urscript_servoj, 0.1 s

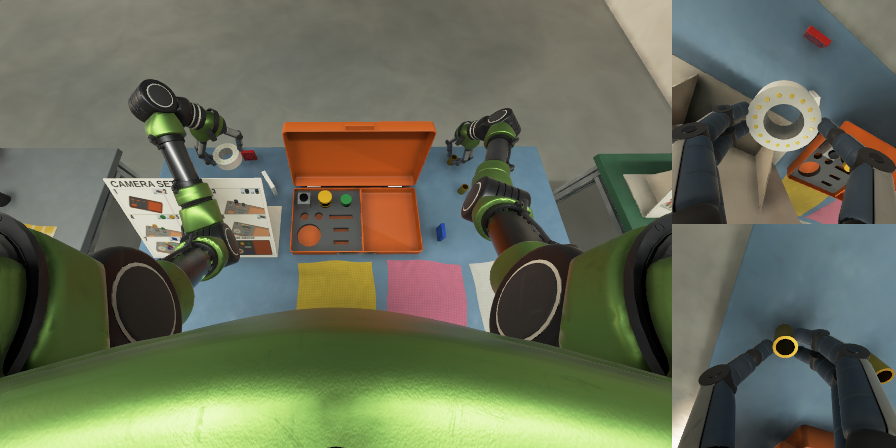R joints 26 40 41 37 -64 109, 682 -449 38, -1 -1 -100, -83 -55 2, 20, tips 0 -19 146, 12 19 146, -12 18 147. L joints 22 23 98 43 -109 115, 575 338 203, 0 0 -100, 47 -88 0, 72, tips 0 45 145, 12 -44 146, -12 -44 146. Torso joints 724. Base. Head 0 69. Camera 91 0 854, 36 0 -93, 0 -100 0
servoj([0.4543, 0.7032, 0.7113, 0.6488, -1.1168, 1.8950]) # right
rq_move(214) # right
set_thumb([0.000, -0.019, 0.146]) # right
set_index([0.012, 0.019, 0.146]) # right
set_middle([-0.012, 0.018, 0.147]) # right
servoj([0.3766, 0.3941, 1.7158, 0.7480, -1.9045, 2.0143]) # left
rq_move(110) # left
set_thumb([0.000, 0.045, 0.145]) # left
set_index([0.012, -0.044, 0.146]) # left
set_middle([-0.012, -0.044, 0.146]) # left
set_torso([0.724])
set_base([0.000, 0.000, 0.0000])
set_head([0.0004, 1.1986])

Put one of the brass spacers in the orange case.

rq_move(249) # right
set_thumb([0.000, -0.008, 0.142]) # right
set_index([0.012, 0.013, 0.145]) # right
set_middle([-0.012, 0.011, 0.144]) # right
rq_move(140) # left
set_thumb([0.000, 0.027, 0.143]) # left
set_index([0.012, -0.029, 0.145]) # left
set_middle([-0.012, -0.029, 0.145]) # left
set_base([0.000, 0.000, 0.0001])
set_head([0.0001, 1.1968])
